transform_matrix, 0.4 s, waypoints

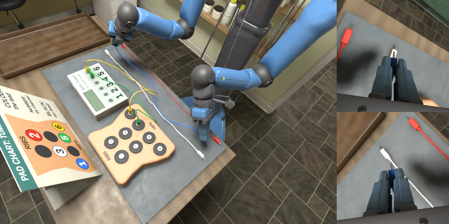R 394 -420 126, -8 -52 -85, -72 62 -31, 11. L 482 156 92, 32 53 -79, 93 0 37, 11. Base. Camera 834 178 686, -48 -26 -84, -64 76 12
right matrix: -0.689 -0.721 -0.078 0.394 -0.588 0.619 -0.520 -0.420 0.423 -0.312 -0.851 0.126; gripper: 0.011
left matrix: -0.196 0.927 0.319 0.482 0.849 -0.002 0.528 0.156 0.490 0.375 -0.787 0.092; gripper: 0.011
base: 0.000 0.000 0.000

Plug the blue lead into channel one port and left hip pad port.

right matrix: -0.807 -0.514 0.291 0.457 -0.591 0.702 -0.398 -0.359 0.000 -0.493 -0.870 0.195; gripper: 0.000
left matrix: -0.336 0.770 0.542 0.506 0.936 0.207 0.286 0.137 0.107 0.603 -0.790 0.138; gripper: 0.000
